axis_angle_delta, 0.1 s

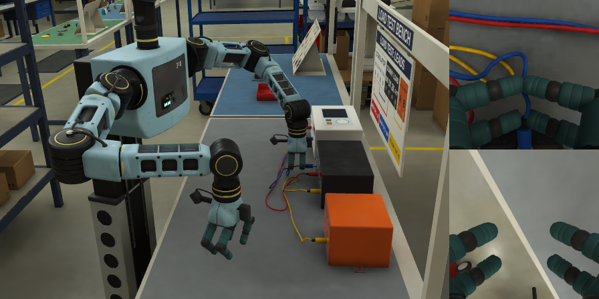R 438 -383 143, 0 0 -100, 16 99 0, 44, tips 19 -30 114, 19 30 114, -19 30 115, -19 -30 114. L 419 290 21, 1 0 -100, -22 98 0, 0, tips 19 5 109, 19 -7 110, -19 -9 108, -19 8 108. Base. Camera 792 -1218 776, -36 84 -40, 93 38 -4

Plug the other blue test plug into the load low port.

right position: 0.1 0.0 0.0; rotation: 0.55 0.83 0.14 0.1; gripper: 4.4; thumb: 0.0 0.0 0.0; index: 0.0 0.0 0.0; middle: 0.0 0.0 0.0; ring: 0.0 0.0 0.0
left position: 1.6 0.4 0.0; rotation: 0.07 -0.95 0.31 0.1; thumb: 0.0 -0.6 -0.4; index: 0.0 1.0 -0.8; middle: 0.0 0.7 -0.5; ring: 0.0 -0.8 -0.5
base: 0.0 0.0 0.0
